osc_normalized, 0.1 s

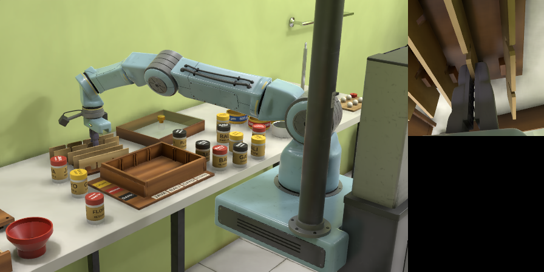R 768 111 804, 0 0 -100, 99 -17 0, 3. Base. Camera -591 1124 1453, 62 -70 -35, -74 -67 1

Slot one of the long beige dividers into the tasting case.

[-0.010, -0.002, 0.077, 0.001, 0.001, 0.008, 1.00, 0.000, 0.000, 0.000]
